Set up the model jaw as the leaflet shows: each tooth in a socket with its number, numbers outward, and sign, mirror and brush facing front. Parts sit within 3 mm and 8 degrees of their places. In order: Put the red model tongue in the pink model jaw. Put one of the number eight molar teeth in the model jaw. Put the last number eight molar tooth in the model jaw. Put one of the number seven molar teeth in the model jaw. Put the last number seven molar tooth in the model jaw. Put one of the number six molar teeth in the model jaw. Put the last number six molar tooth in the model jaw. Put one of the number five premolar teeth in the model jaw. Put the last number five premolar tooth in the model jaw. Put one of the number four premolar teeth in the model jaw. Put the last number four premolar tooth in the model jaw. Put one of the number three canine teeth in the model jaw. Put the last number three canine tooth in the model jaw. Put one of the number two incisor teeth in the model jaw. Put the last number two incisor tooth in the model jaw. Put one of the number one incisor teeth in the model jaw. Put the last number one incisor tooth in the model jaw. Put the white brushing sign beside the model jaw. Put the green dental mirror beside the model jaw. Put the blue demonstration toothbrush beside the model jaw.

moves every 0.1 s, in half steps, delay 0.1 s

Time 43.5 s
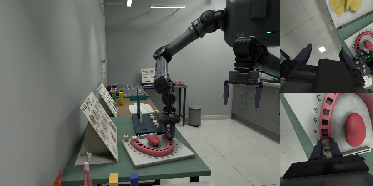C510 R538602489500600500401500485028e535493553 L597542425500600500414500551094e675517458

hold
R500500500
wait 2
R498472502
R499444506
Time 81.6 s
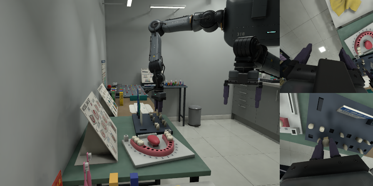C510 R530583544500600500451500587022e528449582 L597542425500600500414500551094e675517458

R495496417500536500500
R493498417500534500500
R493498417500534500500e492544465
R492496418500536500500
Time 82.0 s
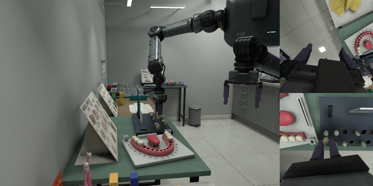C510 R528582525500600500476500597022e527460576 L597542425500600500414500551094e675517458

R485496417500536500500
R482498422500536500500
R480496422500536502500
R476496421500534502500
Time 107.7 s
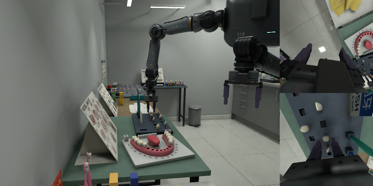C510 R520599591500600501401500489034e531456584 L597542425500600500414500551094e675517458

R500532500498500500466
R498518500
hold
hold
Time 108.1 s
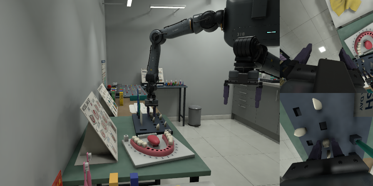C510 R520605591500600500401500489027e531461584 L597542425500600500414500551094e675517458

R500500500
hold
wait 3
R500468500
R499438496500502500500
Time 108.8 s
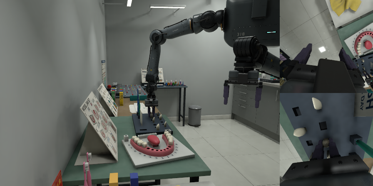C510 R520605591500600500401500489021e531458584 L597542425500600500414500551094e675517458

R498440480500510500500
R499458459500522500500
R497474441500530498500
R493482432500534498500
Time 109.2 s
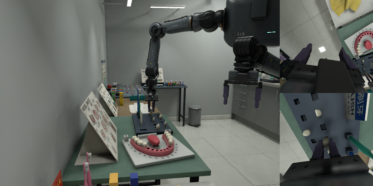C510 R520593585500600500400500501021e530447585 L597542425500600500414500551094e675517458

R496488427500536500500
R496492427502536500500
R496494427500536500500
R494494428500538500500
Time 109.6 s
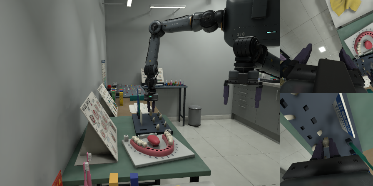C510 R519590569500600500404500528021e529448584 L597542425500600500414500551094e675517458

R494494428500538500500
R495492425500536500500
R496492427500536500500
R496494427500536500500
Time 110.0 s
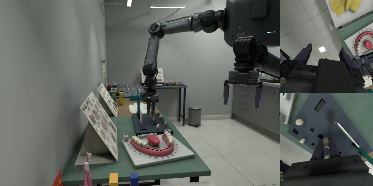C510 R517589552500600500416500555021e528451582 L597542425500600500414500551094e675517458

R496494427500536500500
R494492428500536500500
R494492428500536500500
R496492427500536500500e490526467
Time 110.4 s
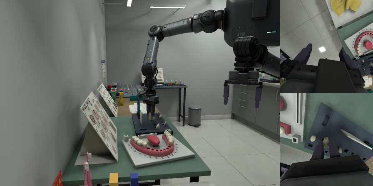C510 R516587536500600500435500576021e527457578 L597542425500600500414500551094e675517458

R496494427500536500500
R493492426500538502500
R496494429502538500500
R496492427500536500500
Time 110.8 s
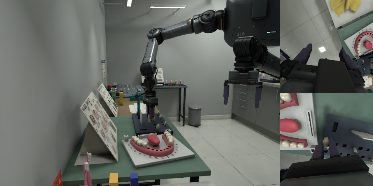C510 R515585519499600500460500591021e525463569 L597542425500600500414500551094e675517458

R494492428500536500500
R494494428500536500500
R495492425500536500500
R496492427500536500500
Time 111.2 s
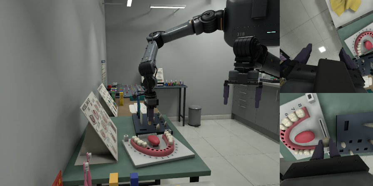C510 R514584503500600500487500599021e525470560 L597542425500600500414500551094e675517458

R494492428500536502500
R494494430500536502500
R496494427500536500500
R496492427500538500500
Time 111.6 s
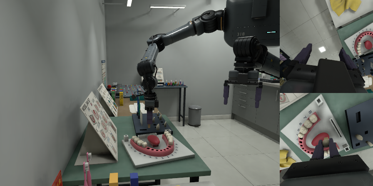C510 R512582487500600500515500599021e525476547 L597542425500600500414500551094e675517458

R496492427500538500500
R496492427500536500500
R496494427500536500500
R494498428500534502500
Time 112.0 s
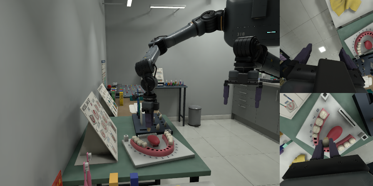C510 R511580470500600500543500590021e528481533 L597542425500600500414500551094e675517458

R494508438500530502500
R497522451500522500500
R498538474500512500500
R500548492
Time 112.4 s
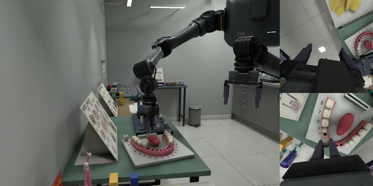C510 R510584458500600501560499580021e533484519 L597542425500600500414500551094e675517458

R500544502
R500536502
R498528500
R500522500
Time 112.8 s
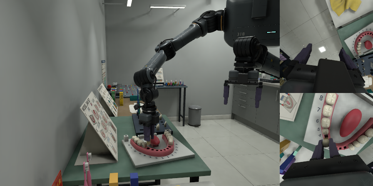C510 R510593458500600501561500579021e536488515 L597542425500600500414500551094e675517458

R500512500
hold
hold
hold
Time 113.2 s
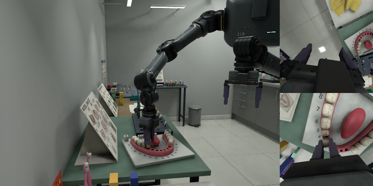C510 R510595458500600501561500579021e537488515 L597542425500600500414500551094e675517458

R498502500
R498508500
R500516500
R500524500
R500528500
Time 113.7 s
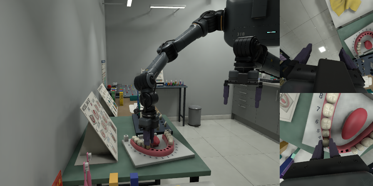C510 R510598458500600501561500579021e539489512 L597542425500600500414500551094e675517458

R500526498
R500516500
hold
hold
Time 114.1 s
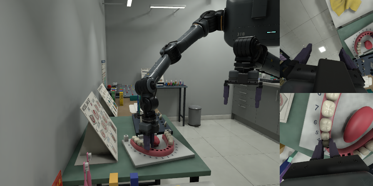C510 R510602458500600501561500579021e542491509 L597542425500600500414500551094e675517458

hold
R500500500500502500515
R500500500500502500513
hold
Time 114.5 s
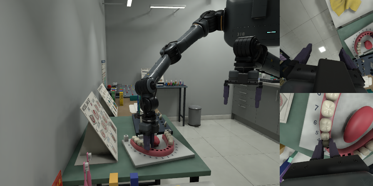C510 R510602458500600501562500579026e542491510 L597542425500600500414500551094e675517458

hold
hold
hold
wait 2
R500470500
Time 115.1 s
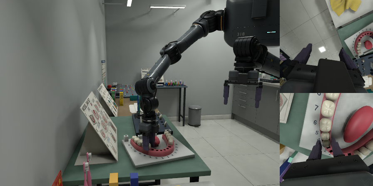C510 R510602458500600501562500579034e542491510 L597542425500600500414500551094e675517458

R500438500500498500500
R496422509500488500500
R502422518500478500500e455460555
R508436535500470500500
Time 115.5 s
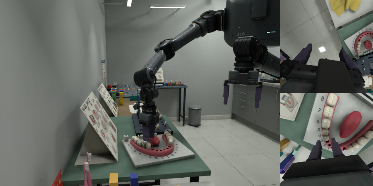C510 R510587460499600500554500584034e532484521 L597542425500600500414500551094e675517458

R512456553500466498500
R515476564502464498500
R515488566502464498500
R515498566500464498500
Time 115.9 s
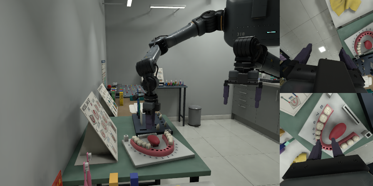C510 R513580473500600500529500596034e527478537 L597542425500600500414500551094e675517458

R516506570500462500500
R516508570500462500500
R516508568500464498500
R514508569500464498500
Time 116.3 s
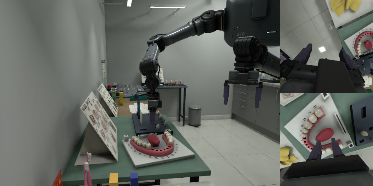C510 R517581488500600500501500600034e525474551 L597542425500600500414500551094e675517458

R513508567500464500500
R515508566500464500500
R516510568500464500500
R514510569500464500500
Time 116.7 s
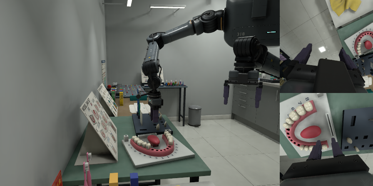C510 R520583503500600500472500596034e525469562 L597542425500600500414500550094e675517458

R514508569500464500500
R516508568500464500500
R516508570500464500500
R514508569500464498500
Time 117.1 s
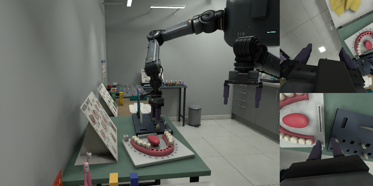C510 R524585519499600500447499585034e526462571 L597542425500600500414500551094e675517458

R514508569500464498500
R516508568500464500500
R516510568500462500500
R514510569500464500500
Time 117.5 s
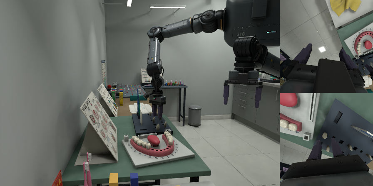C510 R527587534500600500425500566034e527456578 L597542425500600500414500551094e675517458

R516508568500464500500
R516508568500464500500
R514508569500464500500
R514508569500464500500
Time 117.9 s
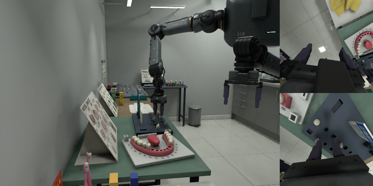C510 R530589550500600500409500542034e529451582 L597542425500600500414500551094e675517458

R514508569500462500500
R516508568500462498500
R516508568500464500500
R514510569500464500500
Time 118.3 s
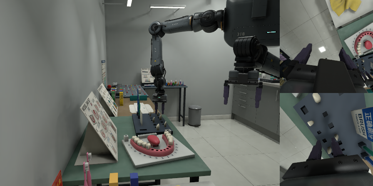C510 R534591565500600500401500514034e530448585 L597542425500600500414500551094e675517458

R515514566500464500500
R513522557500470500500
R510526545500478500500
R505518523500488500500
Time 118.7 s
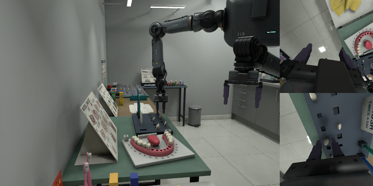C510 R537595578500600500400500491034e530450585 L597542425500600500414500551094e675517458

hold
hold
hold
R500522500
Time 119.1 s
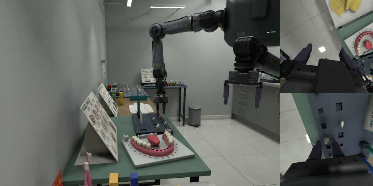C510 R537596579500600500401500489034e530451585 L597542425500600500414500551094e675517458

R500542498
R502542498
R500530500500500500466
R500516500
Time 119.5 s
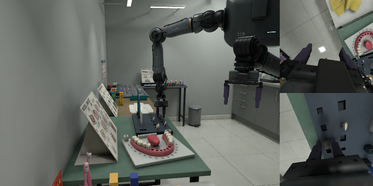C510 R537604579500600500401500489034e531459583 L597542425500600500414500550094e675517458

R500506500
R500502500
hold
hold
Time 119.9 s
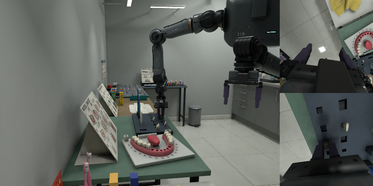C510 R537605579500600500401500490019e531460583 L597542425500600500414500551094e675517458

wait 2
R500468500
R499438496
R498440480498502498500
R500456457498506498500
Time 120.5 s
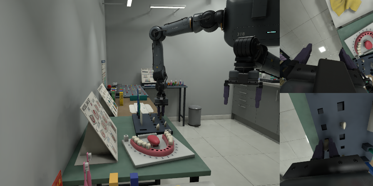C510 R536597578500600500401500490019e530450585 L597542425500600500414500551094e675517458

R502470428500510500500
R499480408502514500500
R499486398500514500500
R499488398500514500500
